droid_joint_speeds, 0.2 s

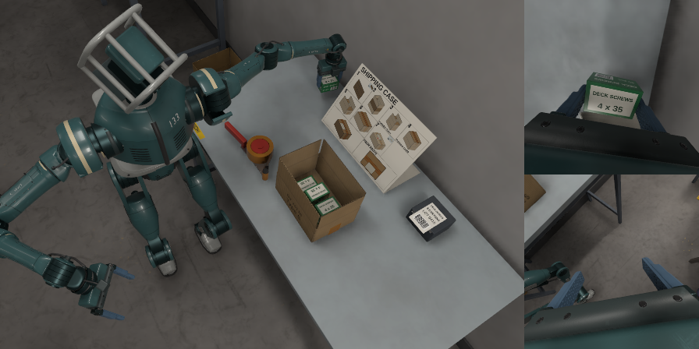R joints 49 74 -43 113 -84 68 -22, 459 -275 231, 33 47 -82, 82 -57 0, 104. L joints 114 122 -105 42 -102 84 90, -42 798 94, 0 0 -100, 21 98 0, 80. Torso joints 386. Base. Camera 936 -139 1443, -45 28 -85, 50 86 2

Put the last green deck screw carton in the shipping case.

[-0.01, 0.01, 0.00, -0.01, 0.01, -0.01, -0.02, 0.05, -0.33, 0.25, 0.26, 0.80, 0.05, 0.17, -0.08, 0.37, 0.000, 0.000, 0.000, 0.00]
